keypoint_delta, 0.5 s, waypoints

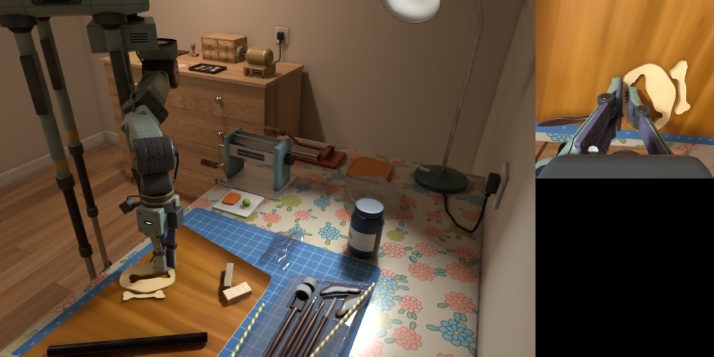R -221 560 620, -3 99 -11, -25 -11 -96, 6. Camera 582, 0 49 87, 100 -1 0

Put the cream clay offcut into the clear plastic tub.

R500489499501501505498500497
